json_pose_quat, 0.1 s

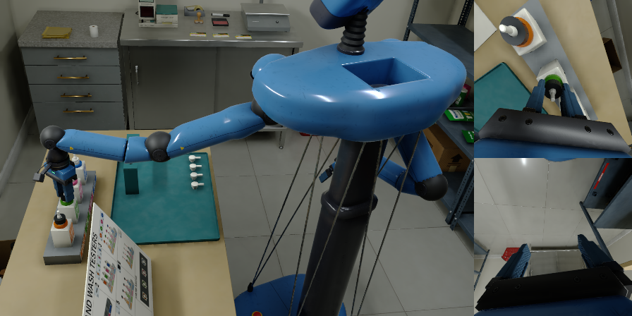R 211 -215 18, 52 0 -85, 0 100 0, 94. L 313 820 148, -1 -1 -100, 86 51 -1, 32. Base. Camera -945 867 1160, 72 -39 -58, -43 -90 7
{"right": {"position": [0.211, -0.215, 0.018], "rotation": [0.271, 0.000, 0.963, -0.002], "gripper": 0.094}, "left": {"position": [0.313, 0.820, 0.148], "rotation": [0.001, -0.493, -0.870, 0.005], "gripper": 0.032}, "base": [0.000, 0.000, 0.000]}

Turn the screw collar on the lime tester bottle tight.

{"left": {"position": [0.313, 0.819, 0.148], "rotation": [-0.004, -0.677, -0.736, 0.006], "gripper": 0.023}}
